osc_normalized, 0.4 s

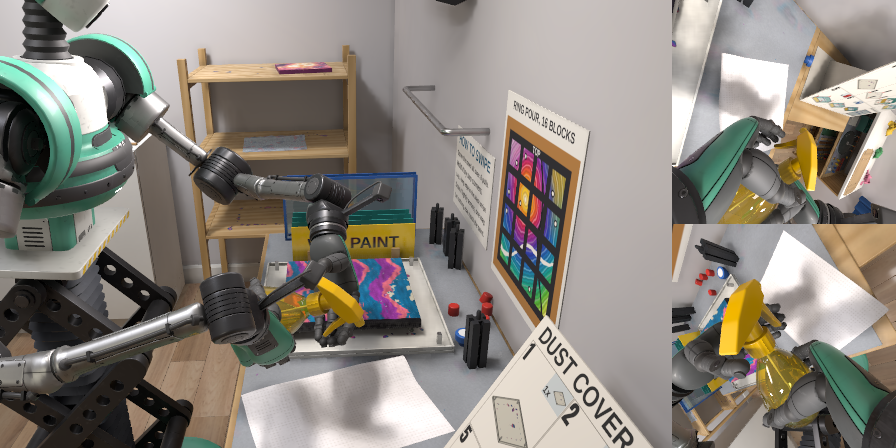R 372 -217 169, -13 98 -15, 38 -9 -92, 79, tips 15 -2 125, 21 91 127, 4 93 126, -13 95 122, -28 91 108. L 454 -255 192, -35 -93 -9, -41 7 91, 85, tips 15 3 124, 21 -97 125, 4 -97 125, -12 -98 122, -28 -98 106. Base. Camera 443 -943 613, 4 92 -39, 100 -5 -2

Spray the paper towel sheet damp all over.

[0.000, 0.000, 0.000, 0.000, 0.000, 0.000, -0.32, 0.000, 0.000, 0.000, 0.000, 0.000, 0.000, 0.000, 0.000, 0.000, 0.000, 0.000, 0.000, 0.000, 0.000, 0.000, -0.002, 0.000, 0.002, 0.000, 0.000, 0.000, -0.77, 0.000, 0.000, 0.000, 0.000, 0.000, 0.000, 0.000, 0.000, 0.000, 0.000, 0.000, 0.000, 0.000, 0.000, 0.000, 0.000, 0.000, 0.000]
